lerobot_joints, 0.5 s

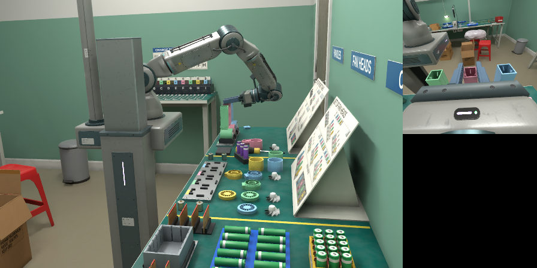R joints 77 64 25 82 20 105 -146, 350 -299 987, 1 98 -19, 100 -1 -1, 30. Torso joints 581. Base. Camera -1435 -548 1285, 95 20 -24, 20 -98 -4
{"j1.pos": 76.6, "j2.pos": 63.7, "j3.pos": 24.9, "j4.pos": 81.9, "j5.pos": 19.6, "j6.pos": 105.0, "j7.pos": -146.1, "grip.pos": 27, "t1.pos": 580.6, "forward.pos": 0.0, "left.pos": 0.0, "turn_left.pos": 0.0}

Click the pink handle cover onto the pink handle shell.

{"j1.pos": 76.7, "j2.pos": 63.1, "j3.pos": 25.0, "j4.pos": 82.2, "j5.pos": 19.6, "j6.pos": 104.8, "j7.pos": -146.0, "grip.pos": 1, "t1.pos": 580.9, "forward.pos": 0.0, "left.pos": 0.0, "turn_left.pos": 0.0}
